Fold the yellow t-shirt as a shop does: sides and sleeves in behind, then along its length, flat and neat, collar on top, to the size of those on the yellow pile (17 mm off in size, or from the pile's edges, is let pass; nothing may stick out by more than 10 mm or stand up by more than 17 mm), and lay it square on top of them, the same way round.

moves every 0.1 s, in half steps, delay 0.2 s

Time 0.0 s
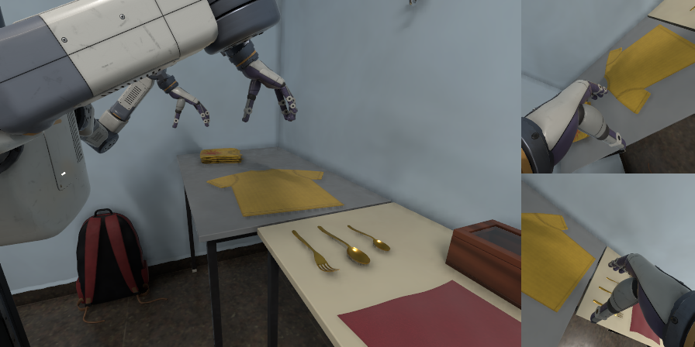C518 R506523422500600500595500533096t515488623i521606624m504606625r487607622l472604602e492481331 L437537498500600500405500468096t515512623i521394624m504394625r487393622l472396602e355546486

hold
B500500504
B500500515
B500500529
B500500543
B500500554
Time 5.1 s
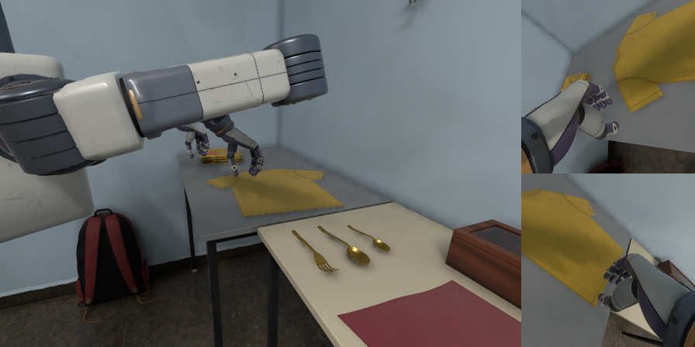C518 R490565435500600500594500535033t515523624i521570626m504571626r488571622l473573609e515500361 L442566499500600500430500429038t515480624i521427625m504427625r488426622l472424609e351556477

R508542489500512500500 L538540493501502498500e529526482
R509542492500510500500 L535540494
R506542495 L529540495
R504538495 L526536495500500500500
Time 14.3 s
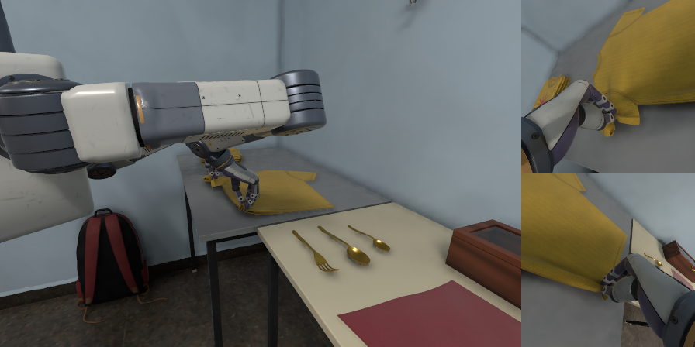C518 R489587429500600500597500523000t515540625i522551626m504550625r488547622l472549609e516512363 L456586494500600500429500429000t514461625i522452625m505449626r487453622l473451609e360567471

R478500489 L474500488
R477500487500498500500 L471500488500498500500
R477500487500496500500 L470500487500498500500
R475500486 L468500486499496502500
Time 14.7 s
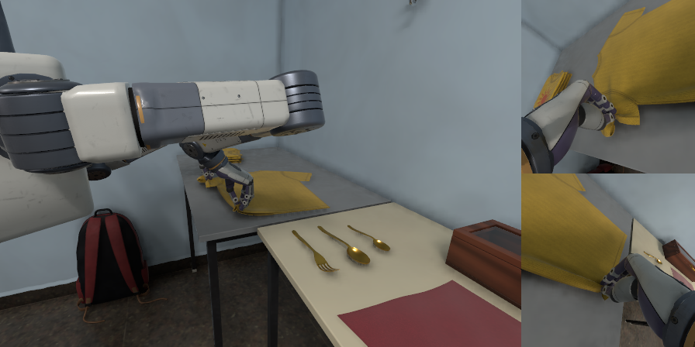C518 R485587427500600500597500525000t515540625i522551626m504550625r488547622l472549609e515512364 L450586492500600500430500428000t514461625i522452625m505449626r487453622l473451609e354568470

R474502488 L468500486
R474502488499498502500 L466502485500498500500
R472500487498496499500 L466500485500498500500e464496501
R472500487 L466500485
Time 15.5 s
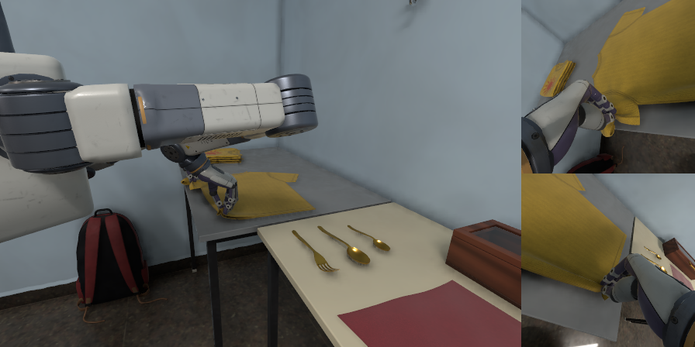C518 R473587421500600500596500529000t515540625i522551626m504550625r488547622l472549609e513514369 L436587485500600500434500425000t514461625i522452625m505449626r488453622l473451609e340568469

R474500488500496500500e492498514 L468500486499496502500
R477500487e491490516 L470500487
R478500489499498502500e491482516 L473500489500498500500
R479500492e490482517 L476500489500498500500
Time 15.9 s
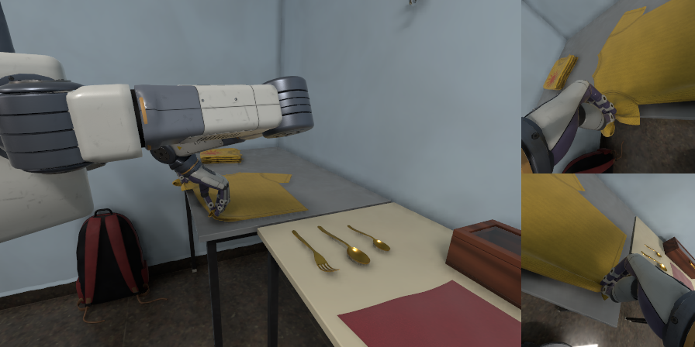C518 R468587418500600500595500531000t515540625i522551626m504550625r488547622l472549609e511513372 L429587482500600500435500424000t514461625i522452625m505449626r488453622l473451609e333567468

R482502491500498500500e491484516 L476502489
R484500491 L480500490500498500500
R488500493498498499500 L483500492
R492500497
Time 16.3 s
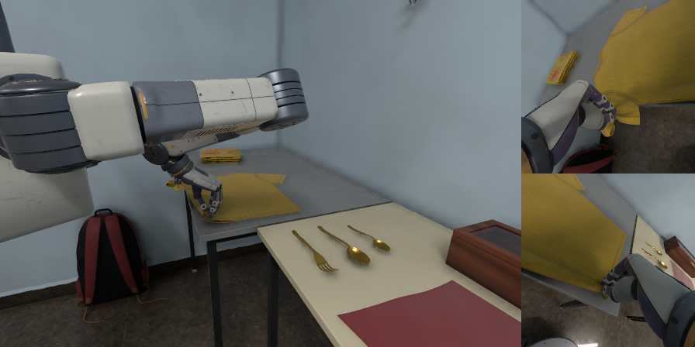C518 R464587416500600501595500532000t515540625i522551626m504550625r488547622l472549609e509510375 L423587480500600500436500423000t514461625i522452625m505449626r488453622l473451609e328566467

hold
L500500500
hold
hold
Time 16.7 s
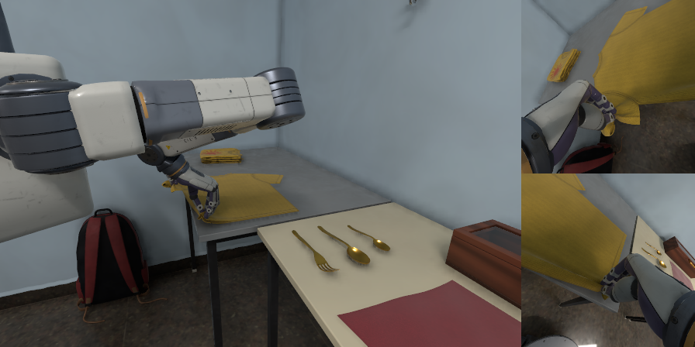C518 R462587415500600500594500533000t515540625i522551626m504550625r488547622l472549609e509511376 L422587479500600500436500423000t514461625i522452625m505449626r488453622l473451609e327566466

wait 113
R500498500499500504500 L501494498504500505500
R500496500498500509500 L503488500506500512500
R503496500497500510500 L506482499506500515500
R504496501497500510500 L507482500508502516500
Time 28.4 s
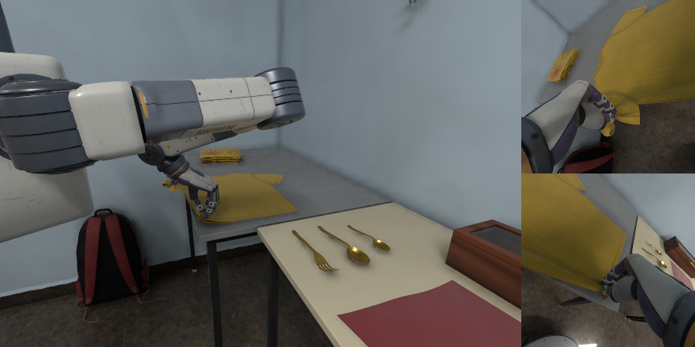C518 R462587415498600499594502533000t515540625i522551626m504550625r488547622l472549609e510510375 L421586479498600501436499423000t514461625i522452625m505449626r487453622l473451609e330566468

R504494501497500510500 L509480502510504517500
R504494501496500512500 L512478501508504519500
R506494502495500514500 L514478501509506522500
R506496502495500514500 L518478503509508522500
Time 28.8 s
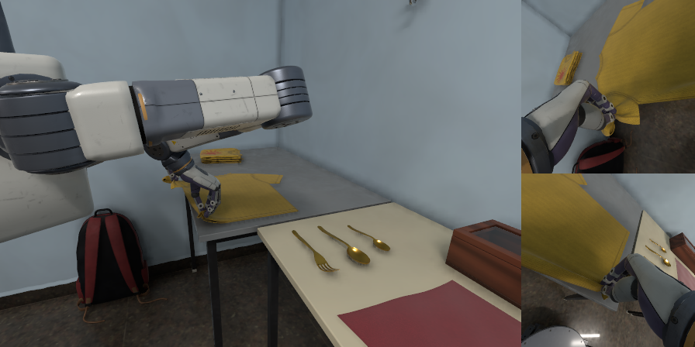C518 R462586416490599497594510532000t515540625i522551626m504550625r488547622l472549609e512510370 L423582479486599508435496424000t514461624i522452625m505449626r487453622l473451609e339564471

R507496500495500514500 L521478506509510522500
R509494502495500516500 L525478507509510522500
R510496503494500518500 L531480506507512523500e555464524
R510496503495500516500 L534480508507514523500e549452527
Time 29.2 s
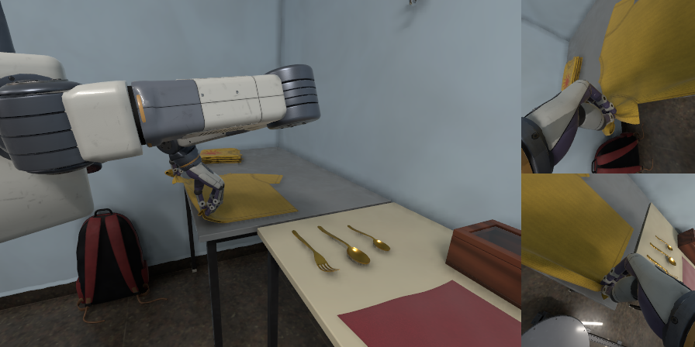C518 R463585416480598493592521532000t515540625i522551626m504550625r488547622l472549609e515510364 L426577480471594515432490428000t514461624i522452625m505449626r487453622l473451609e351561475

R510496503495500516500 L536482509506516522500e546448525
R512496504494500518500 L538486509503518522500e547448521
R514498505494500518500 L542488511500520523500e547448518
R514498505494500518500 L543492513500522523500e545450514
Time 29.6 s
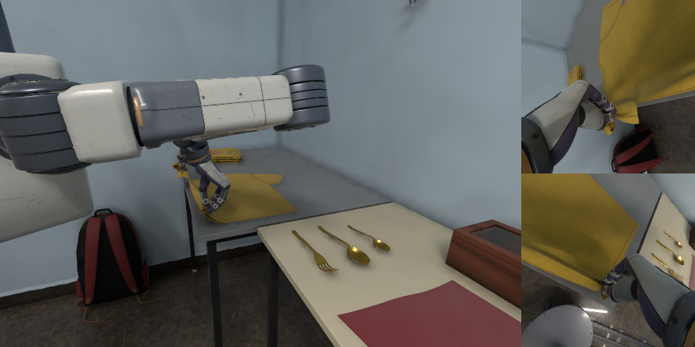C518 R465583416468594489589534531000t515540625i522551626m504551625r488547622l472549609e518510358 L433572482457587523427482435000t514460624i522452625m504449626r488453622l473451609e362550480

R512500504494500518500 L545496514499522522500e543452510
R515500504494500518500 L545498514496522519500e544454505
R515502504494500518500 L545500514493522520500e544470498
R515502504494500518500 L545504514491522518500e542480494
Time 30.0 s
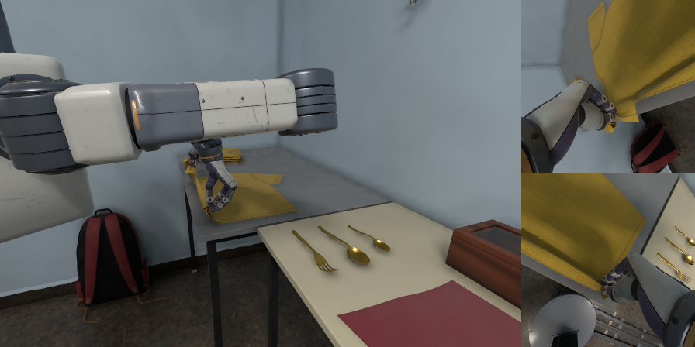C518 R467583417457589485584546529000t515540625i522551626m504551625r488547622l472549609e519512354 L441571485448580530422470445000t514460624i522452625m504449626r488453622l473451609e370542482

R512504504494500518500 L545510514490522517500
R512504504494500518500 L544512515488520516500
R512506504494500518500 L540514513485520516500
R512506504494500518500 L537518511484520515500
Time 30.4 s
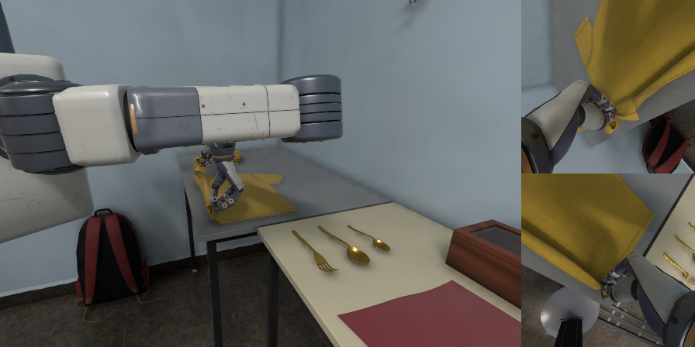C518 R470583418445582481577558526000t515540625i522551626m504551625r488547622l472549609e520514351 L450571488442574534420455461000t514460624i522452625m504448627r488453622l473451609e380537481

R512506504495500516500 L536520512482518514500
R510506503495500516500 L530520513480514513500
R510508503495500516500 L527522511480514513500
R509508502495500516500 L524524508480512513500
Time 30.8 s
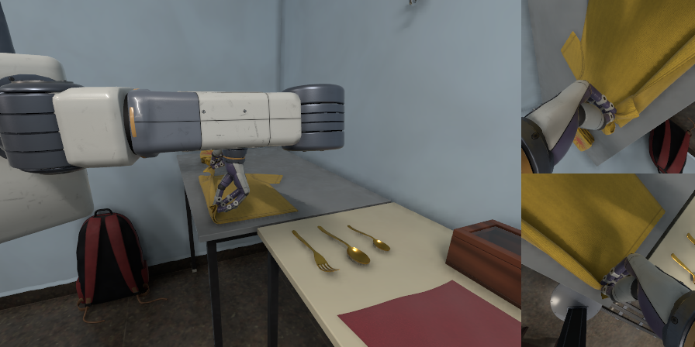C518 R472584419434572477568570523000t515541625i522551626m504551625r488547622l472549609e521518348 L459576491437571533422440480000t514460624i522452625m504448627r488453622l473451609e391535476

R506508502495500514500 L521524508480510510500
R504508501495500514500 L517522508481508508500
R504508501495500514500 L514522505481506508500
R504508501496500512500 L512524504483506510500
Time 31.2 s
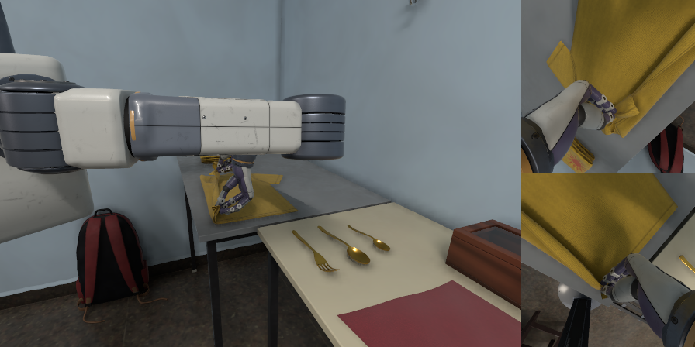C518 R473586419426563475559578520000t515541625i522551626m504551625r488547622l472549609e521521348 L464580493434570527427432496000t514459624i522452625m504448627r488453622l473451609e400535472

R503508502496500512500 L509522504483504510500
R502506501496500512500 L506520505484502508500
R503506500497500510500 L505518504485502506500
R501506498497500508500 L502514501489502504500
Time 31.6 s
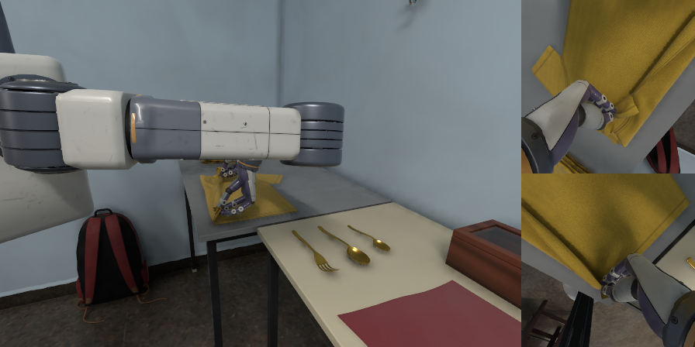C518 R474587419421555473552583518000t515541625i522551626m504551625r488547622l472549609e521523348 L466585494430568521432427507000t514459624i522452625m504448627r488453622l473451609e406534467

R500504500499500504500 L500508500493500502500
hold
R500500500
hold
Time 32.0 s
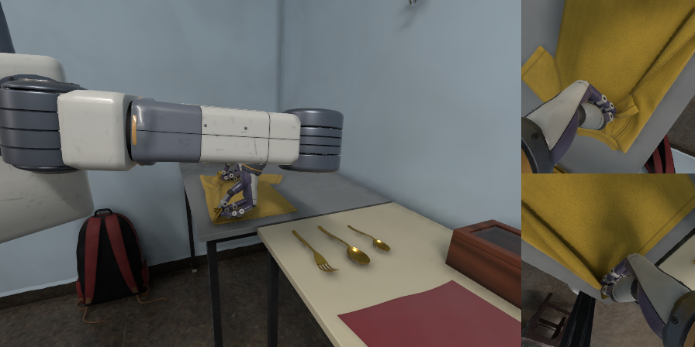C518 R474588419418550472547587516000t515541625i522551626m504551625r488547622l472549609e520525349 L466588494427567516435426514000t514459624i522451625m504448627r488453622l473451609e411533463

hold
hold
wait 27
R502500501498500506500
R504498501496500512500
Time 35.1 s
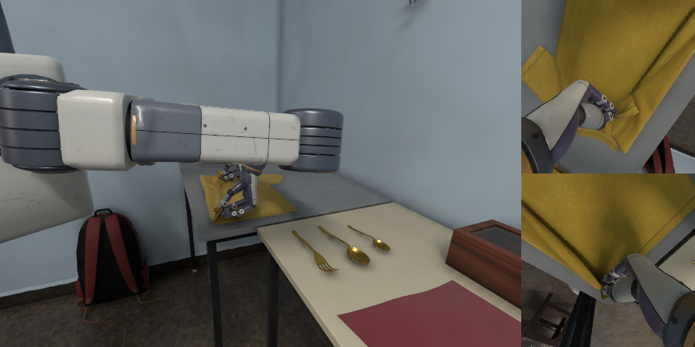C518 R474588419418550472547586517000t515541625i522551626m504551625r488547622l472549609e520525348 L466588494427567516434426514000t513458624i522452625m504447627r488453622l473451609e412533463

R506498502495500514500
R508498503495500516500
R508498503494500518500
R509498502493500520500 L502500501
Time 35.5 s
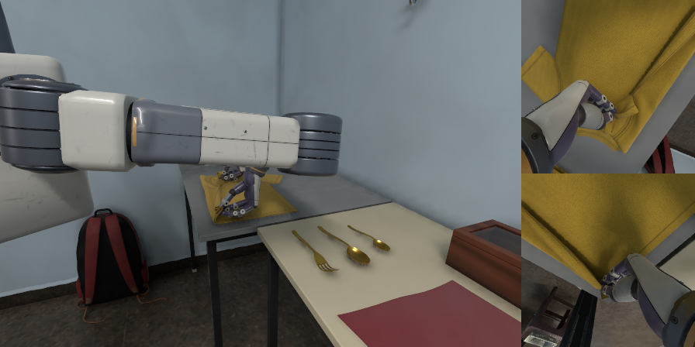C518 R475587420414541471539591513000t514541625i522551626m504551625r488547622l472549609e520527349 L466588494427567516434426514000t513458624i522452625m504447627r487453622l473451609e412533463

R509498502493498520500
R508498503494498518500
R505498504495500516500
R504500501496500512500
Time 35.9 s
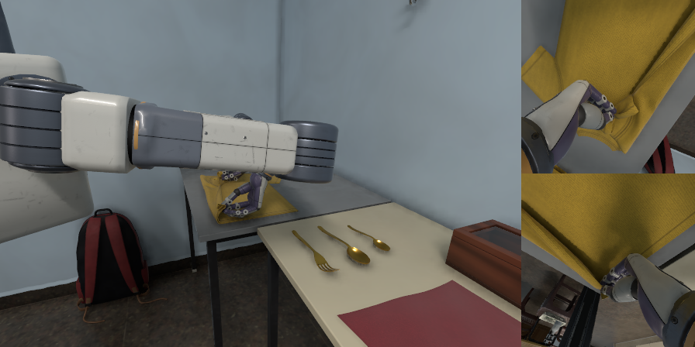C518 R476586420409528468527596509000t514541625i522551626m504551625r488547622l472549609e519530351 L467588494427567516434426514000t513458624i522452625m504447627r488453622l473451609e412533462

R503500500498500506500
hold
hold
hold
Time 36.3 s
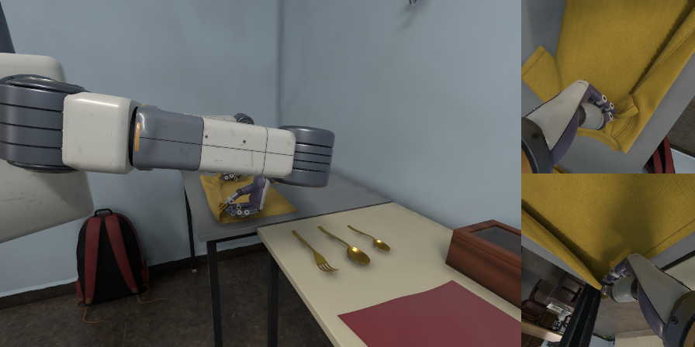C518 R477585420408521468520598507000t514541625i522551626m504551625r488547622l472549609e518532352 L467588494427567516434426514000t513458624i522452625m504447627r488453622l473451609e412533462

hold
hold
hold
hold
Lt505473487
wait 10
R500498500t504529486i497482492m500492496r500501500l500501500 Lt505474488i497515493r500499500
R500496500t503517492i498491496m500499498r499507500l499506500 L500498500t504486493i498505497m500504495r499493500l499494501
R500496500t501497498i499508500m500510500r500513501l499513501 L500496500t502505499i499491500m499490499r500487501l498485501
R500496500t501486500i499510499m501516501r499521502l500518500e502490501 L500496500t502516501i500484501m500487498r499478502l499482500
R500494500t501484500i499515499m501515500r500515500l500512500 L500496500t503518502i500482500m500488499r501485500l500489500
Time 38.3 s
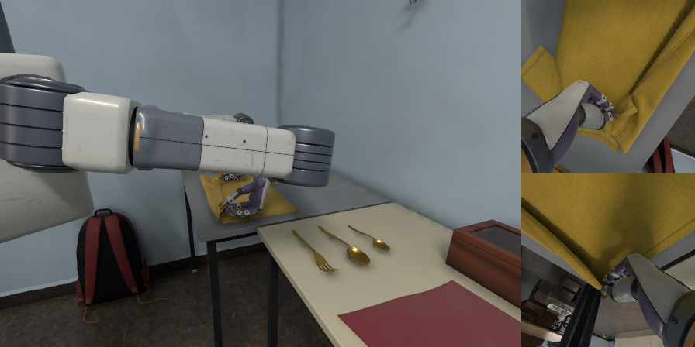C518 R477585420408521468520598507000t514541624i522553626m504554625r487553622l471554610e518532352 L467587494427567516434426514000t512458623i521449625m504444626r487447622l472445610e412533462

R502494501i500513499m500511500l501506499 L502496501i500486500r501493499l501493499
R509496502502500494500t500495500i500507500m500508500r501502498l501505500 L507496500499500494500t501505501i500495500r501499498l501496499
R516496505504500488500m500507501l501504500 L514494501497500490500
R521492506505500484500 L516492502495500486500t500499500
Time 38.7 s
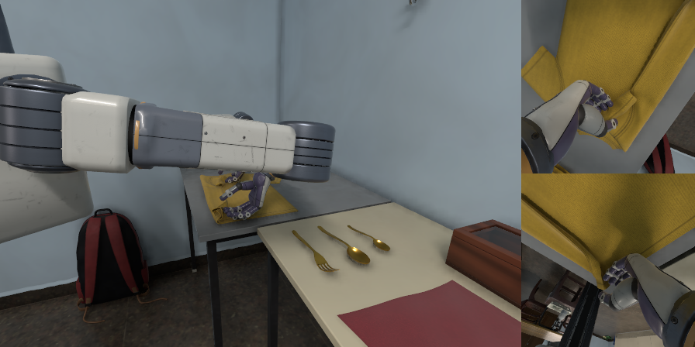C518 R477584420408522468521598507026t515526624i521568625m504566624r487568622l472566609e519530352 L467586494428567516434426514027t515474625i521432625m504433625r488433622l472433610e412532462

R521488508506500482500i500499500 L518488503496500482500
R523484510508500479500m500499500 L519484504496500479500
R524482508508500476500m500496500 L519480504496500479500
R524480508509500474500 L520478503496500479500
